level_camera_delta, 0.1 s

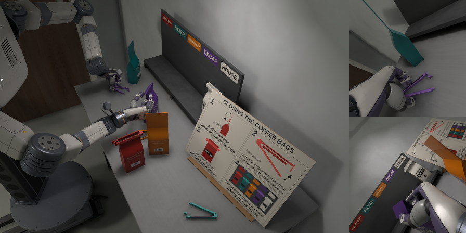R -109 729 851, 30 -9 95, 95 0 -30, 16, tips 15 20 125, 16 57 126, 7 44 74, -10 40 66, -21 40 60. L -306 875 1093, -1 100 0, -28 0 -96, 29, tips 15 -22 124, 23 -67 125, 6 -66 126, -10 -40 66, -21 -40 59. Base. Camera 891, 1 71 71, 100 -1 0

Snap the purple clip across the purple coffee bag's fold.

R503501499500500500497t500501500i500495500m500500500r500500499l500500500 L500500500500500500492t500496500i500505500m500506499r500499500l500500500 B500500500
